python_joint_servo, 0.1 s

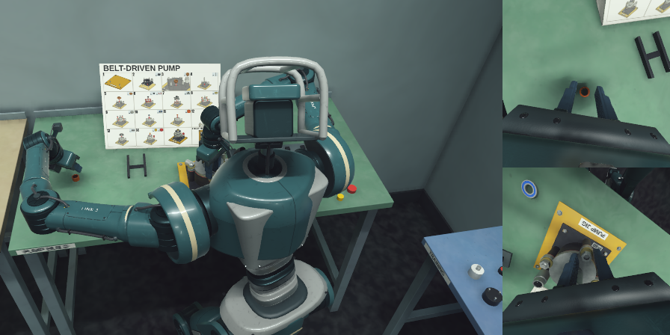R joints 102 24 -100 118 -83 80 -111, 341 -42 105, 0 0 -100, -41 91 0, 30. L joints 79 50 -85 64 -75 61 -43, 623 326 56, 33 -38 -86, -76 -65 0, 34. Torso joints 349. Base. Camera -550 465 1082, 59 -44 -68, -54 -84 7
right.servo_j([1.779, 0.425, -1.749, 2.068, -1.444, 1.400, -1.945])
right.gripper.move(0.030)
left.servo_j([1.386, 0.878, -1.481, 1.111, -1.304, 1.061, -0.745])
left.gripper.move(0.034)
torso.move(0.349)
base.move(0.000, 0.000, 0.000)

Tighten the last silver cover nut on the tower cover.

right.servo_j([1.777, 0.426, -1.748, 2.064, -1.441, 1.401, -1.957])
